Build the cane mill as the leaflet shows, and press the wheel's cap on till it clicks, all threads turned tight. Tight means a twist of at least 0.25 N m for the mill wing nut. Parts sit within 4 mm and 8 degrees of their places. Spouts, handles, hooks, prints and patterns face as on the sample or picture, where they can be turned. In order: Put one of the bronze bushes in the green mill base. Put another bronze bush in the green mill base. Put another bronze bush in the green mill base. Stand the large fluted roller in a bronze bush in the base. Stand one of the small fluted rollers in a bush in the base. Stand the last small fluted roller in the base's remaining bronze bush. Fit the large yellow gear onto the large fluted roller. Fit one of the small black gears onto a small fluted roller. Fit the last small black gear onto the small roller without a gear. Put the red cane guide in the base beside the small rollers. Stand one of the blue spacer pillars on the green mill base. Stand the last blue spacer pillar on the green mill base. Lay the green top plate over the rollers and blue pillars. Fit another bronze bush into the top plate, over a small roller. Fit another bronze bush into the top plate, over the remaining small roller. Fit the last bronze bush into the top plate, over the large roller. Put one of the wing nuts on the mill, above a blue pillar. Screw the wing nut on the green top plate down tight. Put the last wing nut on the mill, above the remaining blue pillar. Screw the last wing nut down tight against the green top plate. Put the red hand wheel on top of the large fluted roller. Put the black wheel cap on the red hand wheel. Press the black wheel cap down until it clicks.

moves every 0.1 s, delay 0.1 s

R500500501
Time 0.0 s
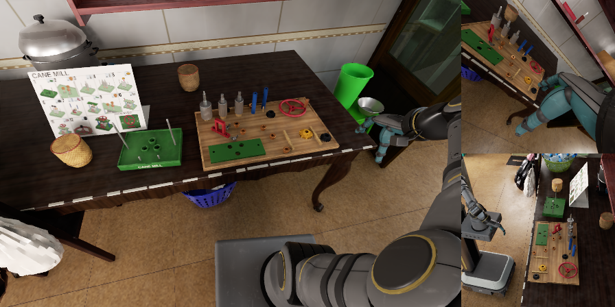C552 R590596337500600500494500600081t513490603i518589604m503590605e543545253

R500498501
R500492501e500492500
R500483501e500483500
R500474501e500475500
R500467501e500472500
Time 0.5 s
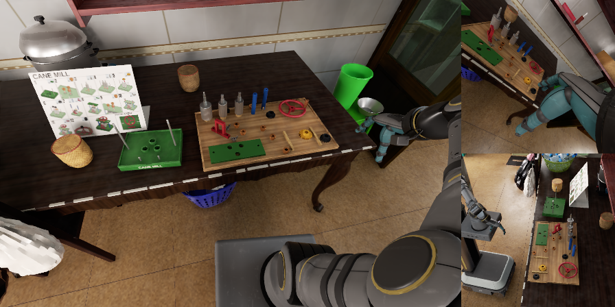C552 R590595337500600500494500600081t513490603i518589604m503590605e543544253

R500467501e500472500
R501470501e500472500
R501472500e500473500
R500473501e500473500
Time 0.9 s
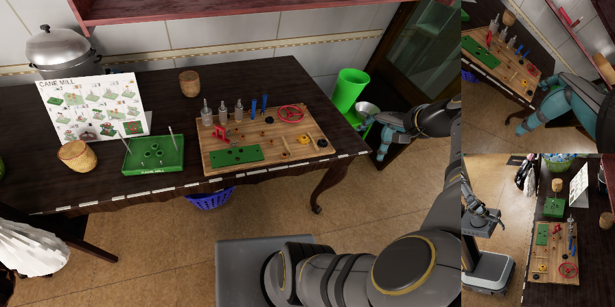C552 R589595334500600500493500600081t513490603i518589604m503590605e542545250

R500473501e500473500
R500476501e500473500
R500482501e500474500
R500490501
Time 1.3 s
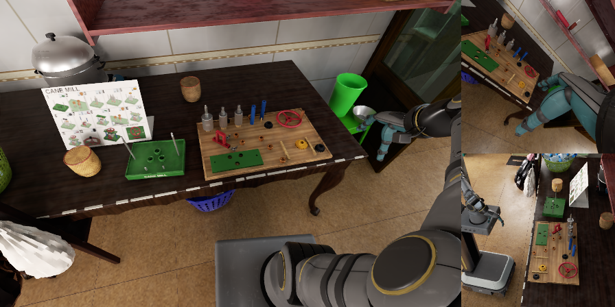C552 R590593336500600500494500600081t513490603i518589604m503590605e542544252

hold
hold
hold
R498504504t500503501i500497501m500497500
R496510507500499500500t500509501i500491501m500491500
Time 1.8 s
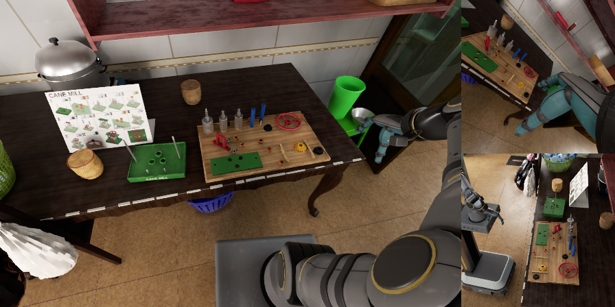C552 R587599333500600500494500600081t513490603i518589604m503590605e540547249

R491521514500497500500t500512501i500489501m500488500
R486531521500496500500t500512500i500488500m500488500
R483539527500495500500t500511500i500490500m500488500
R480544530500494500500t500511500i500489500m500488500
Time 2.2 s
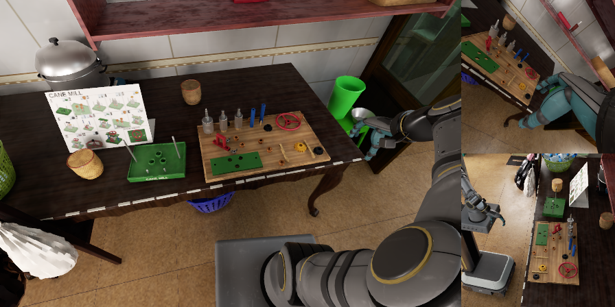C552 R585604337500600500491500600065t513501605i518578606m503578605e540547252

R479547531500494500500t500507500i500493500
R478548531500494500500t500512499i500494499m500497499
R478549532500494500500t500501500i500499500m500498500
R479548532500494500500t500503500i500496500m500497500
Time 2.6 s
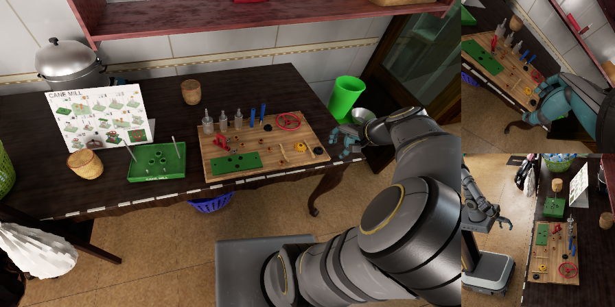C552 R577622348500600500484500599041t513513604i518567605m503568605e541546266

R480546530500494500500t501512498i500490499m500494499
R482542527500495500500t500501500i500498500m500499500
R485533521501496500500t500509499i500494499m500497500
R490523515501497500500t499495501i500504501m500500501
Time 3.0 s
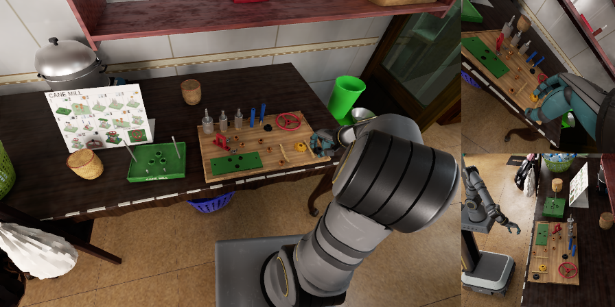C552 R571635357500600499478501597030t513520604i518560605m504563604e540548279

R495512508
Rm500501500
Rt500497500i500501500
hold
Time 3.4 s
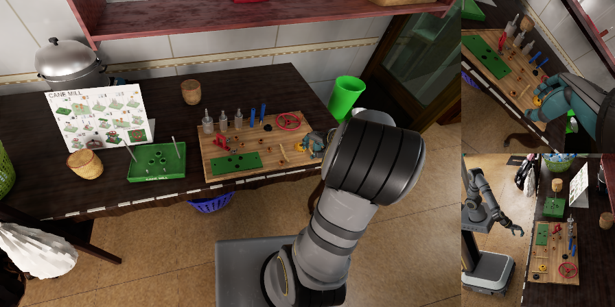C552 R568641360500600500475500597035t512516605i518564606m503563605e539550285

hold
hold
hold
R500500501
hold
R500499501
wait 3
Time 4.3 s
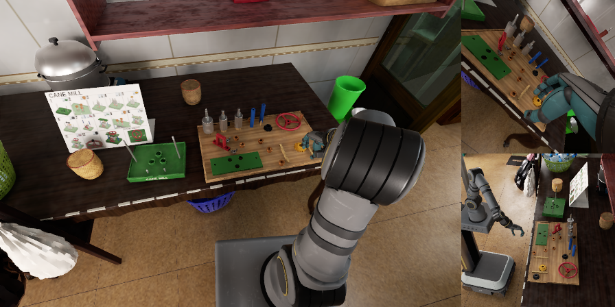C552 R568641360500600500475500597037t512515604i518564606m503564605e539550285

B501500500
B507504504
B520510511
B534517518
B545522524
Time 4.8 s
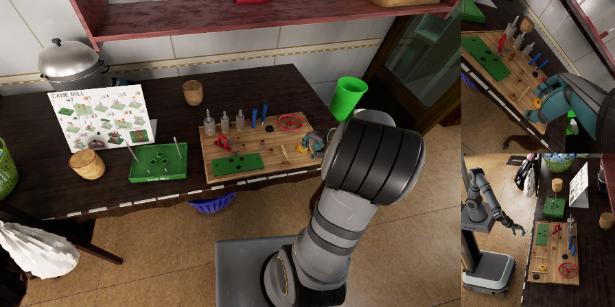C552 R565641364500600501474499597037t512514604i518564606m503564605e535550291

B551526528
B553527529
B551526528
B544522524
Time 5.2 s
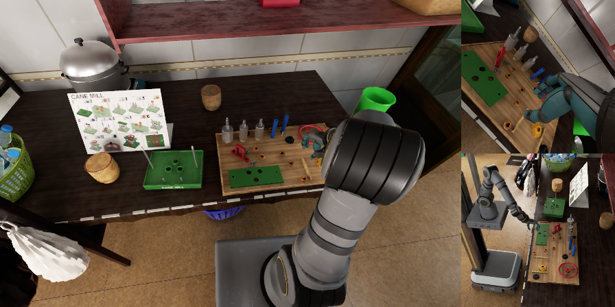C552 R567643365500600500474500597037t512514604i518564606m503564605e538552288

B534517518
B520510510
R502499498
hold
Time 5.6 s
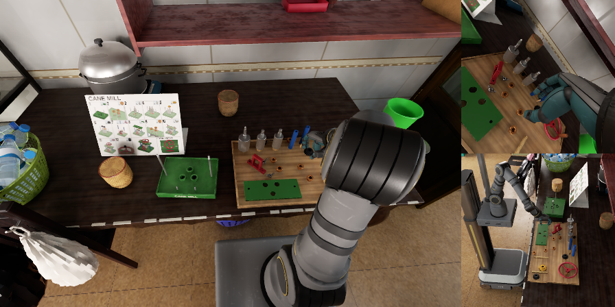C552 R568641362500600500475500597037t512515604i518564606m503564605e540549285

hold
hold
hold
hold
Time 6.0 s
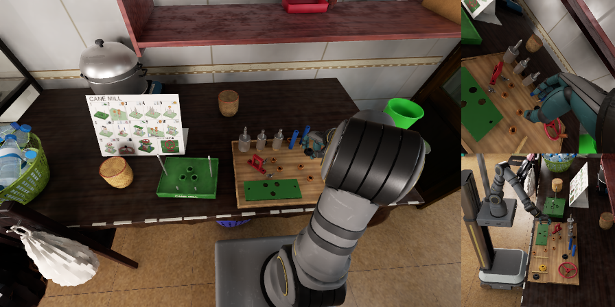C552 R569640362500600500475500597037t512514604i518564606m503564605e540549286

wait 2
R498505504500499500500
R495512508
R489525517500497500500
R484535524500495500500
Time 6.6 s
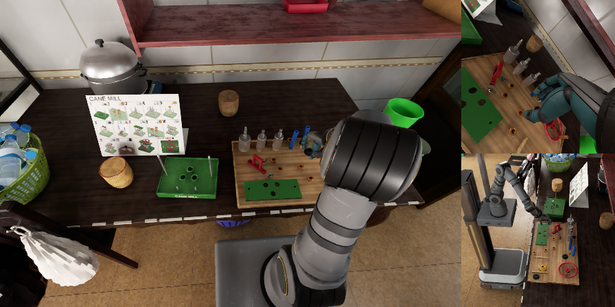C552 R569642362500600500474500597037t512514604i518564606m503564605e540550287

R480545530500494500500
R479550533500494500500
R477552534500494500500
R477553534501493500500
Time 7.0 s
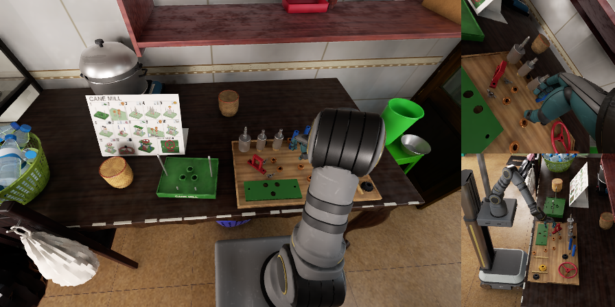C552 R563655371500600500468500595037t512514604i518564606m503564605e540556300

R476553534501493500500
R477552533501493500500
R479548530501494500500
R483543524501495500500
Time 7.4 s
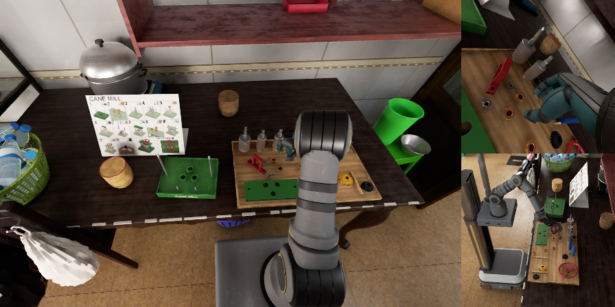C552 R555673382500600500461500592037t512514604i518564606m503564605e540569314

R489532516e497529519
R494522509e497520512
R497511505e498510506
hold
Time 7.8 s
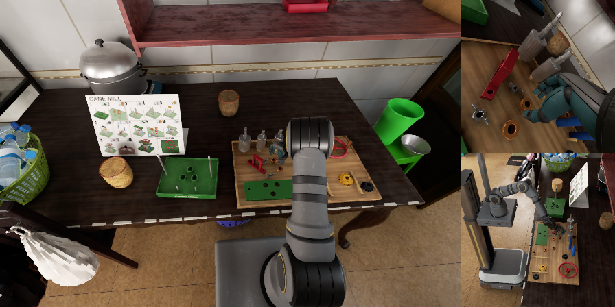C552 R550685388500600500457500590037t512514604i518564606m503564605e540579321

hold
hold
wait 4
R501503502
R501506503499499500500
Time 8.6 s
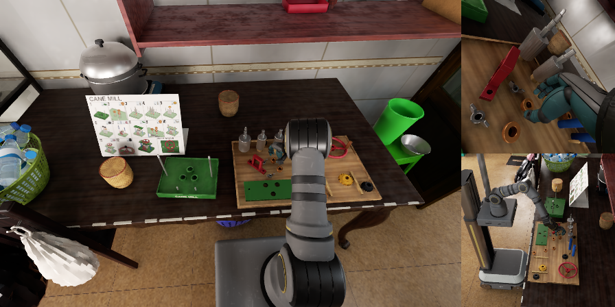C552 R550686389500600501457499590037t512514604i518564606m503564605e540581321

R502512504
R501515504
R501515503
R500512502
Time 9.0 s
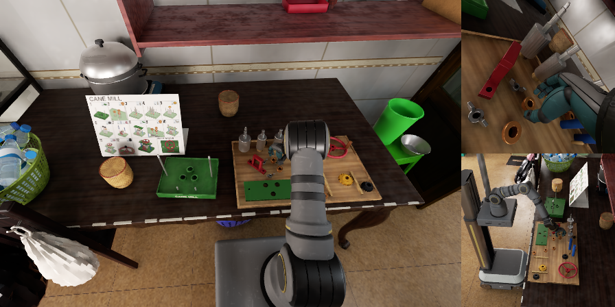C552 R551690390500600500456500590037t512514604i518564606m503564605e541585323

R500507501
R500504500
hold
hold
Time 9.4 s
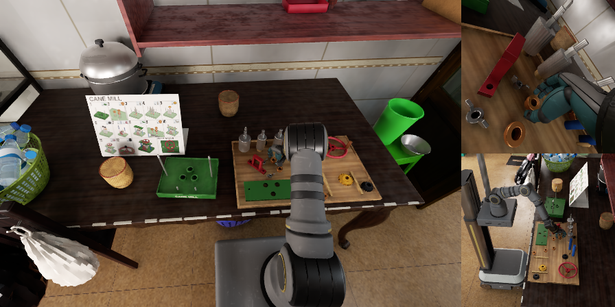C552 R550693391500600500456500590037t512514604i518564606m503564605e541586324

hold
Rt500503500i500497500m500498500
Rt500505500i500494500m500495500
hold
Rt500505500i500494500m500495500
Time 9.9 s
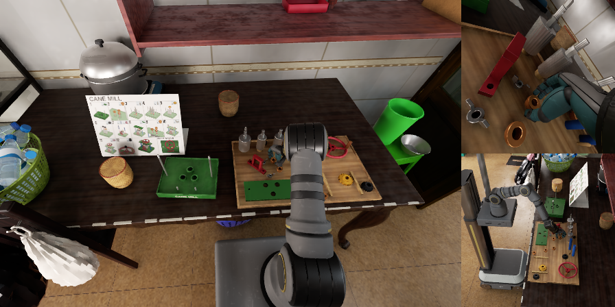C552 R550693391500600500456500590031t512517604i518560606m504561605e541586324

Rt500504500i500494500m500495500
Rt500504500i500494500m500495500
Rt500499500i500499500m500495500
Rm500495500
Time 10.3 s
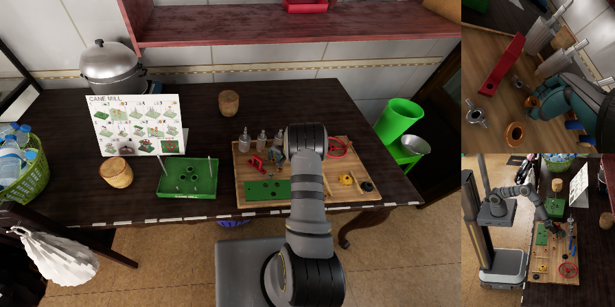C552 R550693391500600500456500590024t512520605i518556606m504556605e541586324

Rt501506499i500494499m500499500
Rt501515497i500489497m500498499
hold
Rt501516496i499490497m500497498
